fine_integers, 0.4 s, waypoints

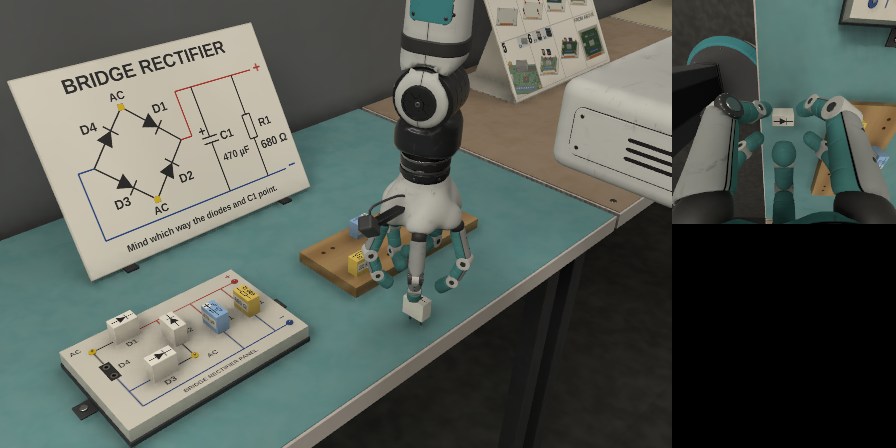R 361 146 83, 0 0 -100, 64 -77 0, 45, tips 0 -37 146, 35 -11 147, 20 27 147, 12 -17 93, -33 -11 147. Camera -124 735 632, 62 -58 -53, -67 -74 1
36114,14618,8316,-29560,-10622,-52,4526,0,-3682,14635,3498,-1127,14700,2016,2748,14667,1231,-1700,9302,-3309,-1082,14660

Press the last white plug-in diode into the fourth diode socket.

36041,14553,7174,-29564,-10643,-52,4470,0,-3603,14638,3561,-1114,14700,2097,2818,14699,1240,-1707,9302,-3395,-1057,14671
